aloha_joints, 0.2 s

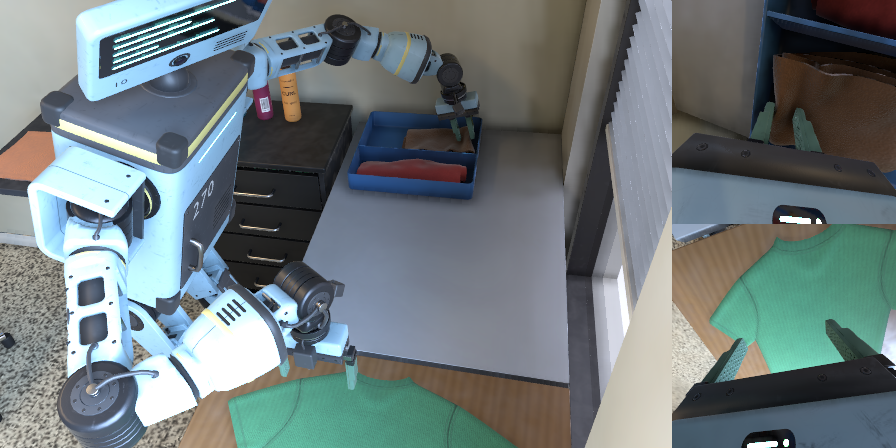R joints 89 63 -76 122 81 -92 -33, 399 -295 161, 0 -1 -100, 100 0 0, 110. L joints 98 61 -110 48 111 -50 -107, 538 640 51, 27 1 -96, -96 -3 -27, 28. Torso joints 473. Base. Camera 670 -860 1038, -26 71 -66, 96 27 -8
[1.707, 1.070, -1.929, 0.838, 1.944, -0.880, -1.861, 0.25, 1.546, 1.103, -1.321, 2.121, 1.415, -1.610, -0.579, 1.00, 0.473, 0.000, 0.000, 0.000]

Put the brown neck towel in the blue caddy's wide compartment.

[1.844, 1.127, -1.982, 0.945, 1.886, -0.952, -1.790, 0.25, 1.545, 1.103, -1.322, 2.121, 1.414, -1.609, -0.579, 1.00, 0.473, 0.000, 0.000, 0.000]
